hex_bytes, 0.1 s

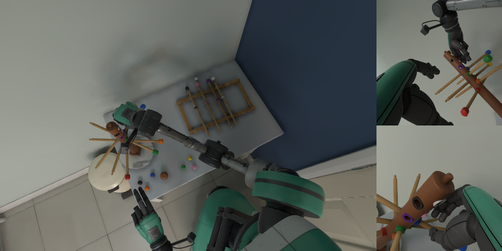R -238 774 288, -14 99 9, -82 -17 55, 15, tips 15 31 124, 24 62 125, 6 62 125, -10 40 66, -21 39 59. L -169 828 17, -52 47 72, 12 87 -48, 96, tips 15 12 123, 23 -106 124, 6 -106 125, -10 -40 66, -22 -39 60. Base. Camera 1079, -1 94 34, 100 1 0

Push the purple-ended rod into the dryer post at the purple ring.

7DF76D70673A873758D62800800800800800800800800800800800800800800800800800800800800800000800800800800800800800800800800800800800800800800800800
